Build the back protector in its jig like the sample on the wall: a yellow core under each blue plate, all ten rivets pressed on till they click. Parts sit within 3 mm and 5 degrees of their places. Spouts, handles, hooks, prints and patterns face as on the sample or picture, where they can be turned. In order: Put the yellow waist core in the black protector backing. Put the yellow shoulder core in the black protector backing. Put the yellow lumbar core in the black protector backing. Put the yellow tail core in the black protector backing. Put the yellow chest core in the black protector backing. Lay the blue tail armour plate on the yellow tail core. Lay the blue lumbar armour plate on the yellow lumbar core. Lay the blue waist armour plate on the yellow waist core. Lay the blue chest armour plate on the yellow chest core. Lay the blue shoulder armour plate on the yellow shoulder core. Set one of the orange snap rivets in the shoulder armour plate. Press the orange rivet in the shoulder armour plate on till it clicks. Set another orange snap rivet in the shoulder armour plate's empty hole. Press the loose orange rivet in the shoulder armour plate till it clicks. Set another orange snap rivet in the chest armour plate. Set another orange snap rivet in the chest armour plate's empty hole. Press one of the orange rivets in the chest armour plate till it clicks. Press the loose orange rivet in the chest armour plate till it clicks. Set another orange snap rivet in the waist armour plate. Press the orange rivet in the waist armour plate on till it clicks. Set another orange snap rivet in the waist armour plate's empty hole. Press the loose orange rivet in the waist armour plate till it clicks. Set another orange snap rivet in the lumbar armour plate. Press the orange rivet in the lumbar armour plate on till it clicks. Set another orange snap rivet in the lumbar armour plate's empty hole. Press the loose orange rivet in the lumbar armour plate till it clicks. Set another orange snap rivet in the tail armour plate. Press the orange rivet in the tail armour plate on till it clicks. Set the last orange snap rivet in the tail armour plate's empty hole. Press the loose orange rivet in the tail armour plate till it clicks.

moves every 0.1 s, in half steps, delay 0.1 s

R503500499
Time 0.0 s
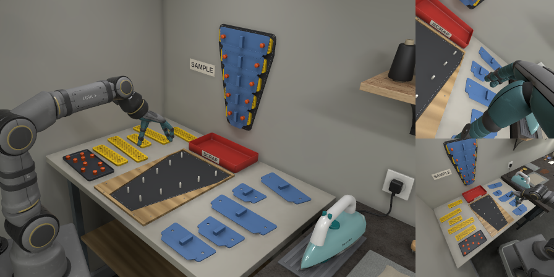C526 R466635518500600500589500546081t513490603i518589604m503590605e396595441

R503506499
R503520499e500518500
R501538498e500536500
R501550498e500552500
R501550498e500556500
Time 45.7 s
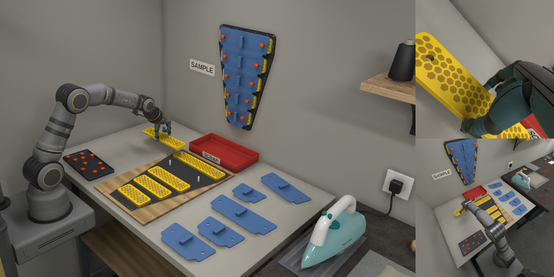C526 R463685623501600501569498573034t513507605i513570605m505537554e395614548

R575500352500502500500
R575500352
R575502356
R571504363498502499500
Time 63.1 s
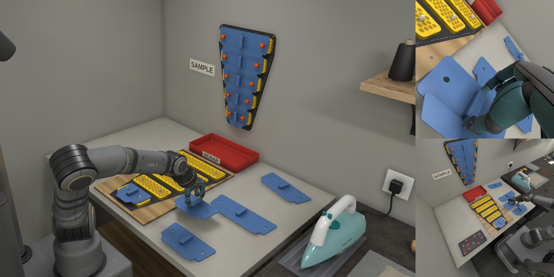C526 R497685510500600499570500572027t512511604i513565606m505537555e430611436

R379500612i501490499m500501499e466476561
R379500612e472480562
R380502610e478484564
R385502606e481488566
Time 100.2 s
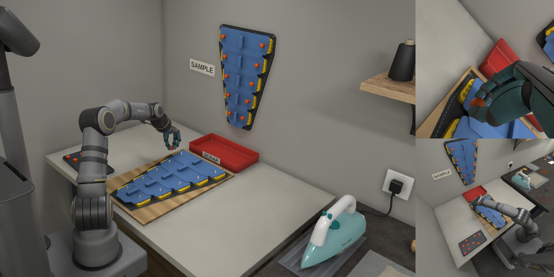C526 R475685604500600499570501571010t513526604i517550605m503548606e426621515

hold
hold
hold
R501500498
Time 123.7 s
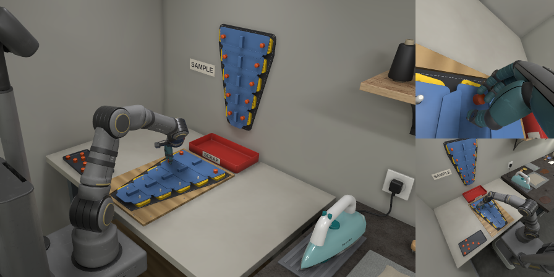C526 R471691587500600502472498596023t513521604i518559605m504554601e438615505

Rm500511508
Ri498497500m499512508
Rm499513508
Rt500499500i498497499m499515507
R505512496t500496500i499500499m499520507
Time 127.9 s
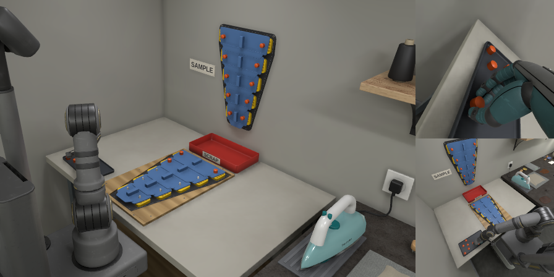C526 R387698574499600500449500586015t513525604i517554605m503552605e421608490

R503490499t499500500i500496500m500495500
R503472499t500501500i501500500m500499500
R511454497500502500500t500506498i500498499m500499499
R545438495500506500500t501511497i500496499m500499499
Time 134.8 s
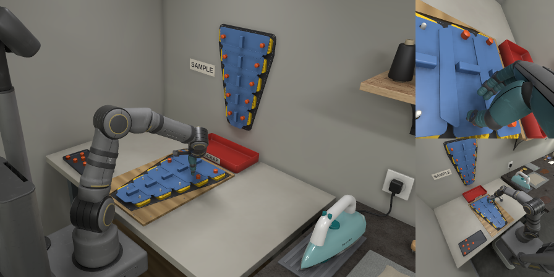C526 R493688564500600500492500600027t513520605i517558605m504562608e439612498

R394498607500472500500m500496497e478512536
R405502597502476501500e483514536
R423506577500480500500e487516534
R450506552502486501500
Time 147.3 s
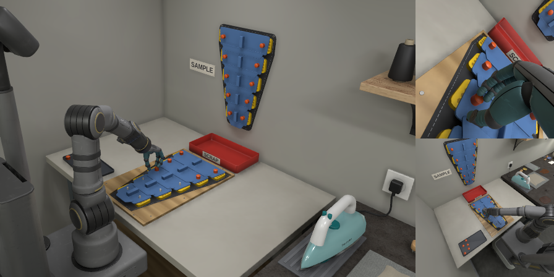C526 R457691572501600503570497571023t512520605i518556604m504556604e425606484

Ri500503502m500504503
R497518493t501497499i500508502m500509503
R497500493i500509502m500510503
R480486502493486503500i500510502m500511504
R452478518496462502500i500509502m500510503
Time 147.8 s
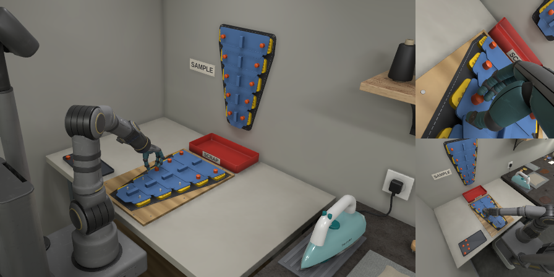C526 R456690571501600501570498571029t513518604i517559605m504559604e425606483

R421476534499438502500t500499500i500503500m500508502
R400482542499422502500i500497499m500499499
R392492547499416502500i500496499m500495498
R388498550499412502500
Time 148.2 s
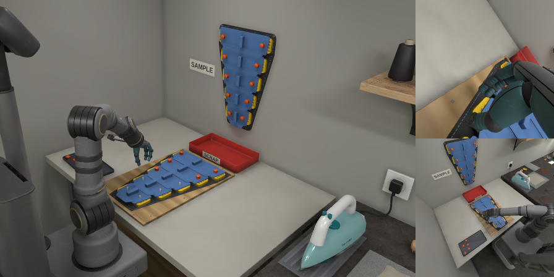C526 R444687576500600500542500591036t513517604i517564606m503566607e427606481

R387498551502412501500m500497499
R387498551502412501500
R387498551502412501500m500499500
R386500553501410503500
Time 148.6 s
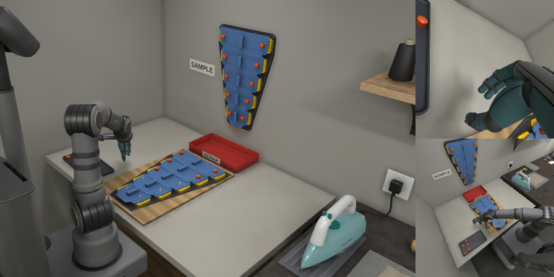C526 R425687585501600499494501600033t513517604i517562605m504562605e422607487

R385500552501410503500
R385500552501410503500
R386500550501412503500e477544584
R387504551501412503500e475556592
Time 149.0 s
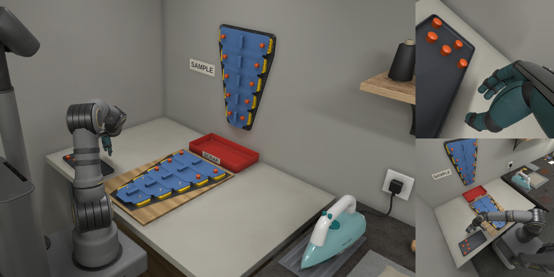C526 R406687594501600499446501584033t513517604i517562605m504562605e420611499

R401516545501422503500
R424530534501438503500
R451532520501460503500
R476522509
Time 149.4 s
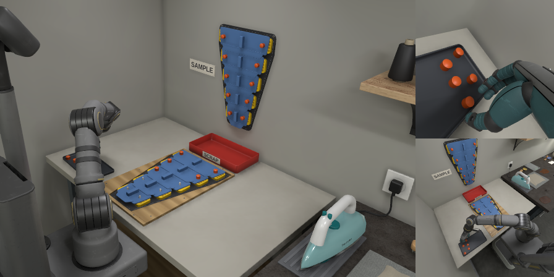C526 R390690601501600500416501554033t513517604i517562605m504562605e416620513

hold
hold
R503498499500500500500
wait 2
R503518502t500502500i500497500m500497500
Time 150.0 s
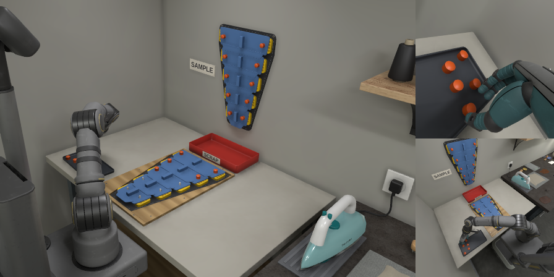C526 R388692602500600500413500549033t513517604i517562605m504562605e416623517

R504532505t500504500i500495500m500495500
R504536505i500495500m500495500
R503524502t500504500i500495500m500495500
Rt500504500i500495500m500495500
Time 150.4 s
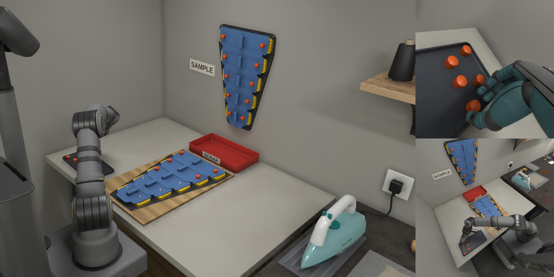C526 R388696603500600500413500549026t513519604i517558605m504557605e416625518

Ri500495500m500495500
Rt499503500i500495500m500495500
Rt499504500i500495500m500495500
R503496499i500495500m500495500
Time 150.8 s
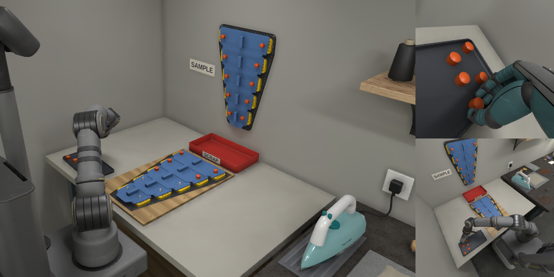C526 R388698603500600500413500549016t513523604i517552605m504552605e416625518

R503490499t500499500i500499500m500495500
R503474499m500495500
R509456496t500503499i500497499m500499499
R535440481500504500500t501509498i500494498
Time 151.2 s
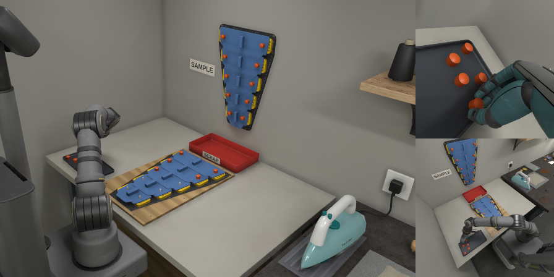C526 R389696603500600500413500549013t513523605i517550606m504547606e416625518

R569434462500510500500
R607448443500516500500m500499500
R630468431500520500500m500498499
R641488424500522500500e535454430
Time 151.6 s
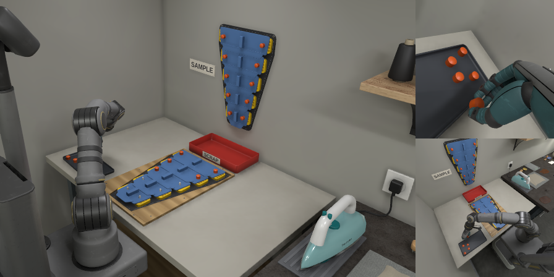C526 R397687598500600500415500553011t513525604i518549605m503548605e419618511

R645496422498522499500t501509498i500494498m500497499
R646498420497522501500m500498499
R646500420498522499500
R646500420500522500500
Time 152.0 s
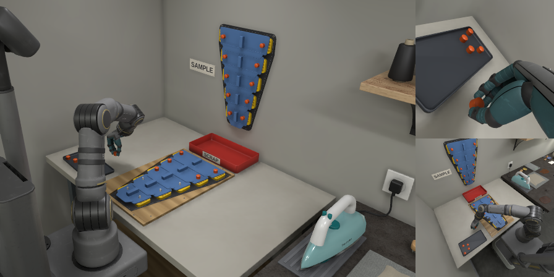C526 R420685585500600500423500563010t513525604i518549605m503547605e425611500

R645500422500522500500
R645500422498522499500
R645500422498522499500
R645500422498522499500
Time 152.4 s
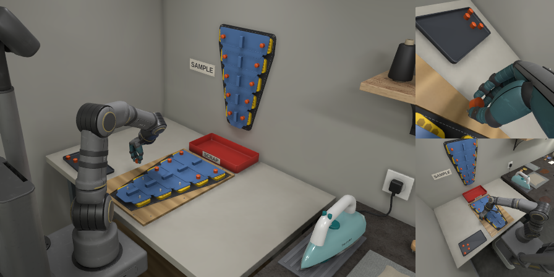C526 R444685572500600500431499573010t513525604i518549605m503547605e430608492

R644498423500522500500t501507498
R641498424500522500500i499495499m500499500
R635500427500522500500t501506499
R613506440498518499500
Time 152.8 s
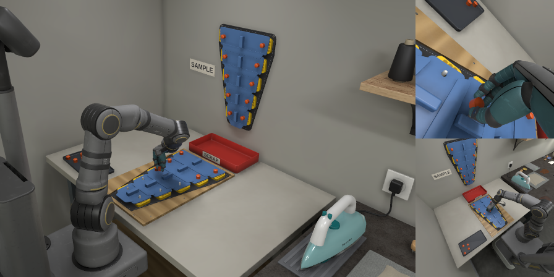C526 R468685559500600501441499581010t513525604i518549606m503547605e435608489

R586510454498514499500e521510524
R551510473
R524506487
hold
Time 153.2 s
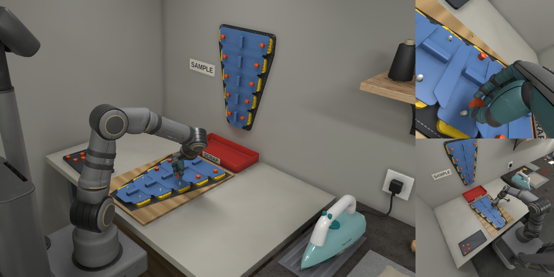C526 R484686550500600500449500586011t513525605i518549606m503547605e438609492

hold
hold
R498504503
R497508505
R497516505
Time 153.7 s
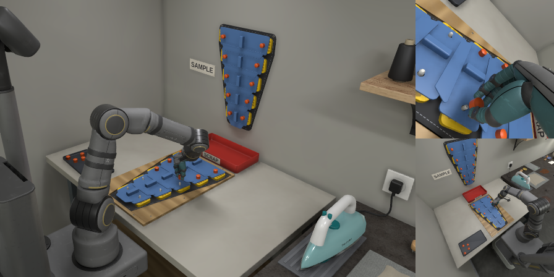C526 R484687550500600500449500586011t513525605i518549606m503547605e438609493

R501522503
R502524501
R502522501
R500518500
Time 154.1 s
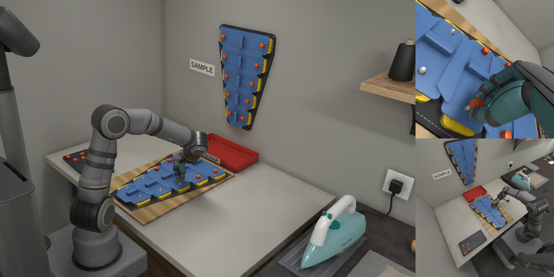C526 R484690550500600500449500586011t513525605i518549606m503547605e439610494

R500512500
hold
hold
hold
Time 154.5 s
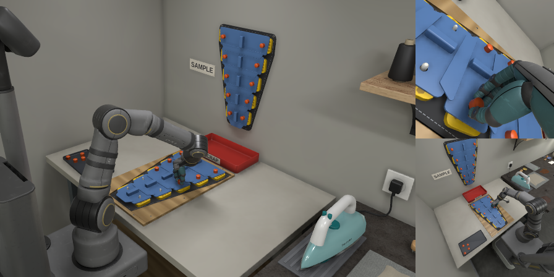C526 R484692550500600500449500586011t513525605i518549606m503547605e439610495

R501504498t500505499i499496499
R501508498t500502500i500499500m500499500
Rt500499500i500501500m500501500
R502500501t500499500i500501500m500502500
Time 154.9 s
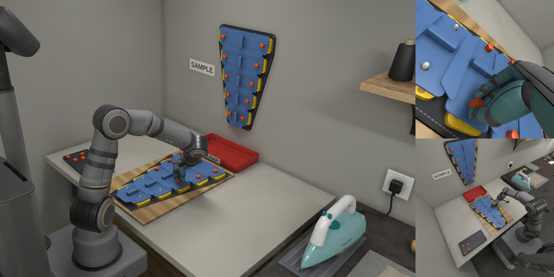C526 R484693550500600500449500586011t512525605i518549606m503547605e439610495

R503486499t500498500i500502500m500503500
R504474498t500497500i500503500m500503500
R508470486t500495500i500507500m500507500
R512476477499500502500i500507500m500508500
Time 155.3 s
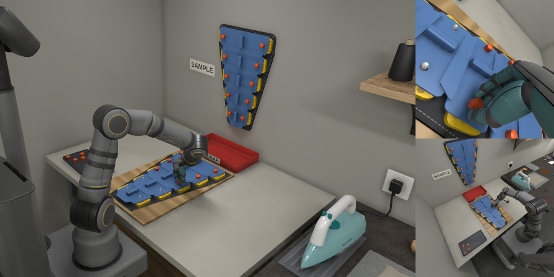C526 R484692550500600500449500586016t512522605i518552606m503550605e439610495

R514490473t501499500i500505499
R512502477
R507512485
R504518493
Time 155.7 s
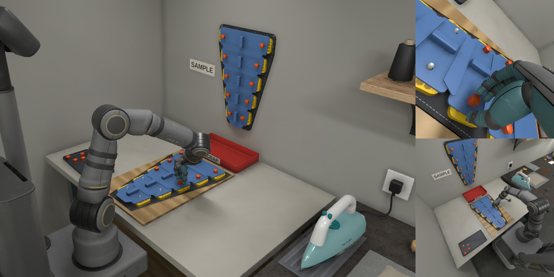C526 R486689547500600500449500586026t513519605i518558605m503558605e439609493

R504526498t500501500
R503534499
R504536498
Rm500501501
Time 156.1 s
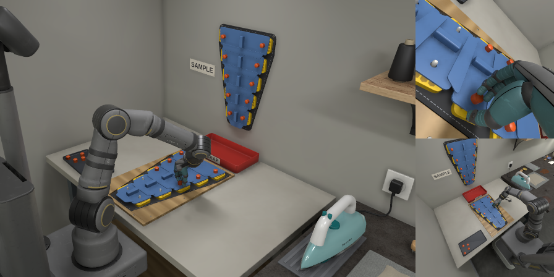C526 R486690546499600501449499586025t513520605i518558605m503557604e440610493

Rm501502502
Ri500501502m501503502
hold
hold
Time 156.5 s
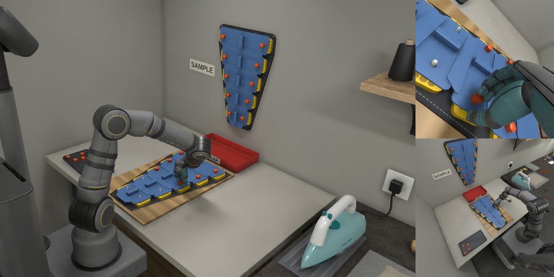C526 R486691546499600502449497586024t513521605i518557604m504557604e440610494

Rm500504502
Rm500504503
Ri499502502
R502520497t500496500i499506503m500508503
R501498498i499507502m500509503
R477486512m500510502
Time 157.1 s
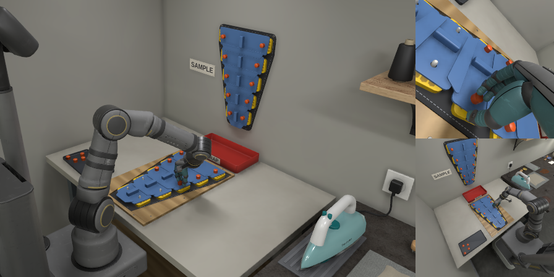C526 R486690546499600502449497586027t513519605i517559606m504559605e440610493

R435480534495502497500i500506500
R390480555497504498500i500502499
R363486565498506499500i501498499m500497499
R350494571500506500500m500495498
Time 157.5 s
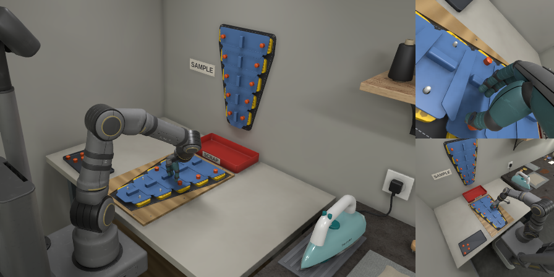C526 R475688551500600499450500587036t513517605i517564606m504567607e436608488

R346498571500506500500
R345498572500506500500
R345500572502506501500m500499500
R346500573502506501500
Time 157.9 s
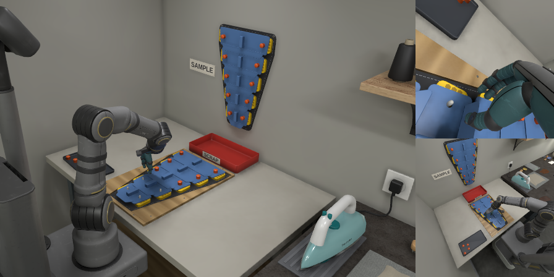C526 R450687563500600499453501588033t513517605i518562606m504562605e431606481

R346500573502506501500
R346498573502506501500
R345498572502506501500
R345498572502506501500
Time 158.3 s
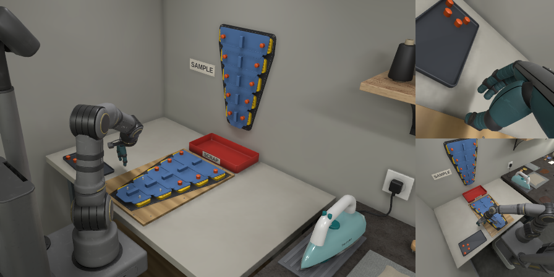C526 R424687576500600499456501590033t513516605i518562606m504562605e428606484

R345500572501506503500e452518560
R346502573501506503500
R347504572501506503500
R369512563502506501500
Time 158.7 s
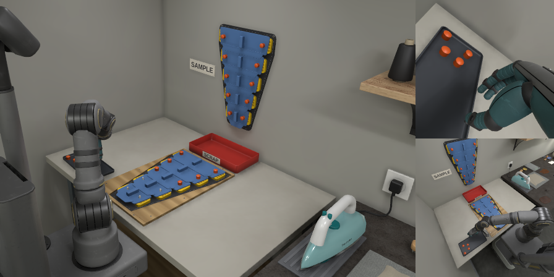C526 R398687588500600499459501591033t513517605i518562606m504562605e421608493

R401528548
R440532529
R473524514500502500500
hold
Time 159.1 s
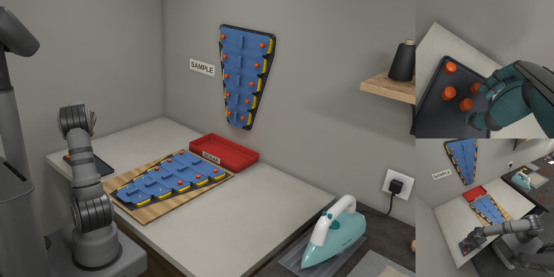C526 R382692596500600499461501592033t513517605i518562606m504562605e412614502

hold
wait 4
R505498499
hold
hold
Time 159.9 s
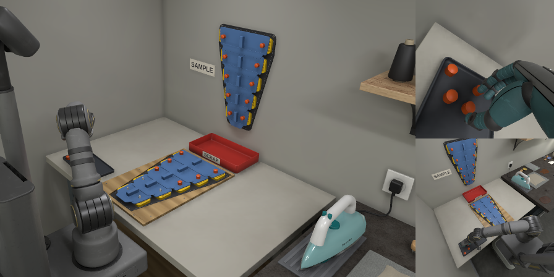C526 R381692596500600499462501592033t513517605i518562606m504562605e411615503

hold
hold
R501518498t500506500i500494500m500495500
R501534498
R501536498t500506500i500493500m500495500
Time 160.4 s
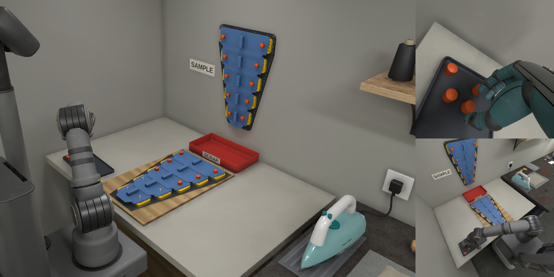C526 R381692596500600499462501592031t513517605i518561606m504561605e411615503

R503524499t500506500i500493500m500495500
Rt500505500i500493500m500495500
Rt500506500i500493500m500495500
Rt500506500m500495500
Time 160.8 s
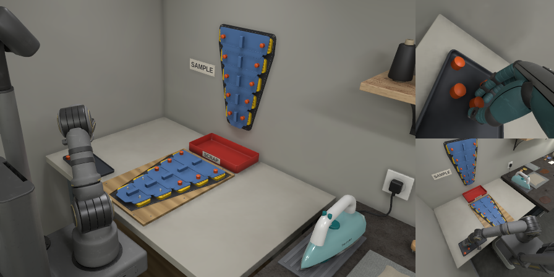C526 R381697596500600499462501592016t513525605i518552606m504554605e411616505

Rt500501499i500498499m500495500
R501496498m500495500
R501492498t500505499i499495499m500500499
R503474499t501511498i499493498m500500499
